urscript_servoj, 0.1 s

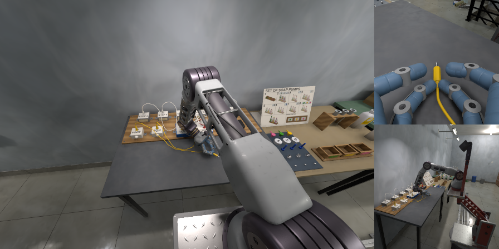R joints -13 72 87 -30 78 -102, 646 -24 29, -58 -64 -50, -74 67 0, 22, tips 18 -19 131, 18 19 130, -18 10 149, -18 -8 149. Torso joints 517. Base. Head -6 45. Camera 231 182 692, 71 -7 -70, -10 -100 0
servoj([-0.2350, 1.2580, 1.5150, -0.5219, 1.3635, -1.7816])
rq_move(210)
set_thumb([0.018, -0.019, 0.131])
set_index([0.018, 0.019, 0.130])
set_middle([-0.018, 0.010, 0.149])
set_ring([-0.018, -0.008, 0.149])
set_torso([0.517])
set_base([0.000, 0.000, 0.0000])
set_head([-0.1000, 0.7801])

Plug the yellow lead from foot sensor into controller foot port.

servoj([-0.2336, 1.2619, 1.5139, -0.5243, 1.3608, -1.7799])
set_index([0.018, 0.020, 0.131])
set_middle([-0.018, -0.005, 0.143])
set_ring([-0.018, 0.001, 0.145])
set_base([0.000, 0.000, 0.0001])
set_head([-0.1013, 0.7796])
